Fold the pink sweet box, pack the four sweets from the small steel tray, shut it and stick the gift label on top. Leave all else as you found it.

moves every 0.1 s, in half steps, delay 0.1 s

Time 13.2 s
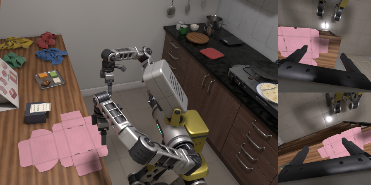C537 R472729548500600500525500403110e523694595 L473734462500600500525500403110e518691407

hold
R500494500 L500494500
R500482500e500482500 L500482500e500482500
R500464500e500464500 L500464500e500464500
R500452500e500454500 L500452500e500454500
R500446500e500452498 L500446500e502454502
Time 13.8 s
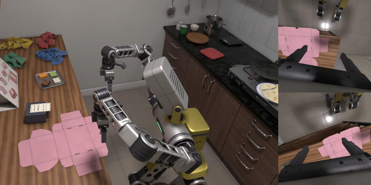C537 R472722548500600500525500403110e523687595 L473727462500600500525500403110e518684407

R500452500e500454498 L500452500e500456502
R500458500e500458500 L500458500e500458500
R500466500e500462502 L500466500e500460498
R500476500e500468504 L500476500e498466496
L500490500
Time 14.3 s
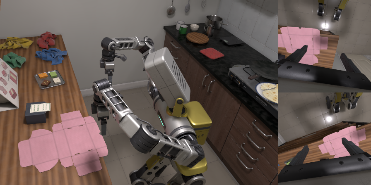C537 R472711548500600500525500403110e523677595 L473716462500600500525500403110e518673407

hold
hold
hold
hold
B500500499
B500500495
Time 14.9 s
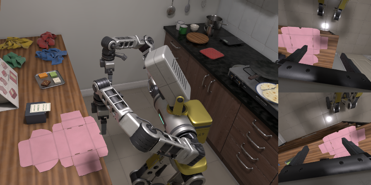C537 R472711548500600500525500403110e523676596 L473716462500600500525500403110e518673407

B500500488
B500500481
B500500473
B500500466
R502500502 L500500502 B500500460
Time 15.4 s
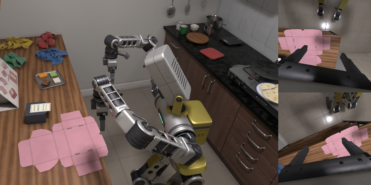C537 R477711556500600500517500401110e532676599 L472716470500600500517500402110e511673411

B500500454
B500500448
B500500442
B500500437
B500500432
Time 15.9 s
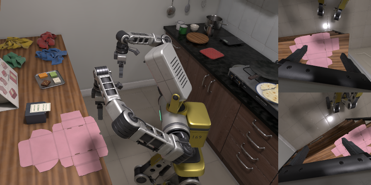C537 R493711573500600500497500400110e555676605 L470716491500600500497500400110e497673425

B500500428
B500500424
B500500421
B500500418
L500500502 B500500416
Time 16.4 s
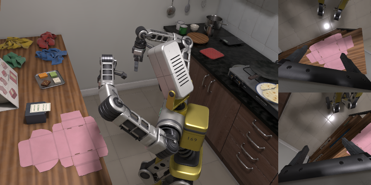C537 R518711590500600500472500404110e582676606 L475716516500600500472500404110e485673443

R502500500 B500500415
B500500415
B500500415
B500500415
B500500416
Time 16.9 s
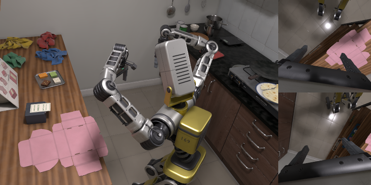C537 R553711602500600500443500418110e619677596 L489716545500600500443500418110e476673472

B500500418
B500500420
B500500423
B500500426
L500498498 B500500430
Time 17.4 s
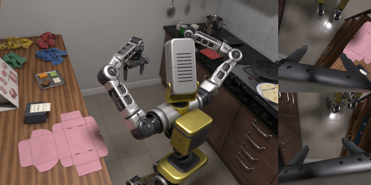C537 R591711601500600500420500440110e654677573 L512716569500600500420500440110e477673507

B500500435
B500500441
B500500446
R498500502 B500500451
B500500458
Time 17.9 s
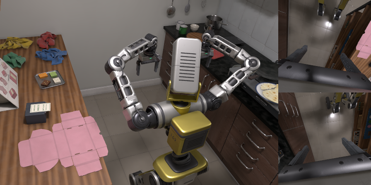C537 R615711595500600500409500459110e670677553 L531716579500600500409500459110e484673526

B500500465
L498500500 B500500471
B500500478
B500500485
R498498500 L498502500 B500500492
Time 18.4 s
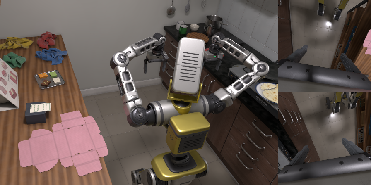C537 R626711590500600500405500468110e676676543 L540716583500600500405500468110e488673535

B504500498
R498500500 B513500500
B525500500
B538500500
B548500500
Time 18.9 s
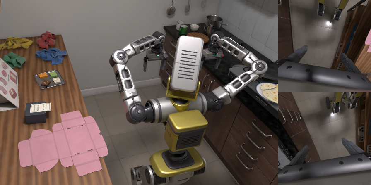C537 R623711598500600500405500469110e673676551 L538716592500600500405500468110e485673544

B557500500
B562500500
B565500500
B564500500
B562500500
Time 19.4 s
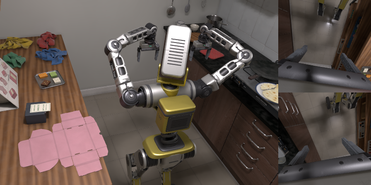C537 R612711630500600500405500469110e663676583 L527716623500600500405500468110e474673575

B556500500
B549500500
B539500500
B527500500
B514500500
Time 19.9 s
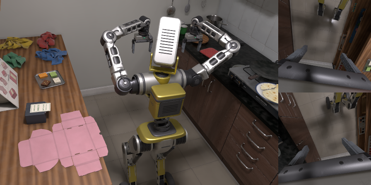C537 R605711653500600500405500469110e655676605 L519716647500600500405500468110e467673598

B504500501
B499500506
B499500512
B500500520
B501500526
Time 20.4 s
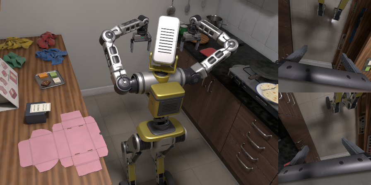C537 R601711655500600500406500465110e653676610 L516716646500600500406500465110e465673596

L498500500 B501500533
R498500500 B500500539
B500500545
B500500550
B500500555
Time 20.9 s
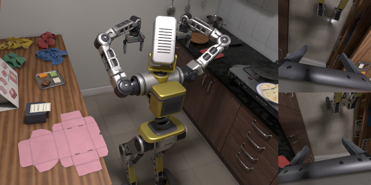C537 R584711662500600500412500452110e643676625 L502716639500600500413500451110e459673583

B500500561
L498500498 B500500566
R498500500 B500500570
B500500573
B500500577
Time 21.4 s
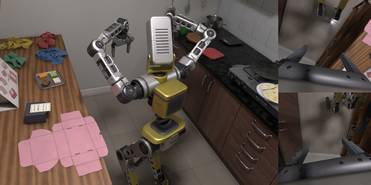C537 R559711667500600500425500434110e627676641 L483716627500600500425500433110e454673564

B500500580
B500500582
B500500583
B500500585
B500500586
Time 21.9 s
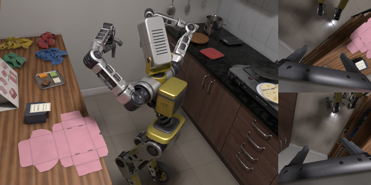C537 R524711664500600500449500414110e597676660 L464716603500600500449500414110e454673536

B500500586
B500500586
R500500500 B500500585
B500500584
B500500582
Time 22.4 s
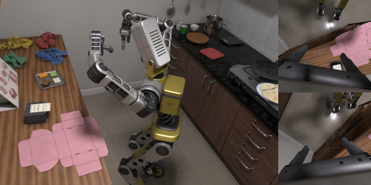C537 R486711648500600500481500402110e552676669 L451716570500600500481500402110e467673501

B500500579
B500500576
B500500573
B500500569
B500500565
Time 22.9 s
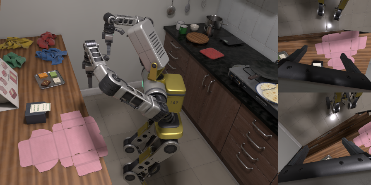C537 R464711629500600500507500400110e525676667 L449716544500600500507500400110e481673483

B500500560
B500500555
R500500502 B500500549
L500498502 B500500544
B500500538
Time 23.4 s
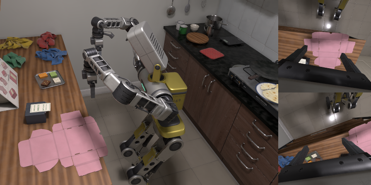C537 R448711608500600500529500404110e497676657 L453716522500600500529500404110e499673468

L500500502 B500500531
B500500525
B500500519
R502500502 B500500512
L500500502
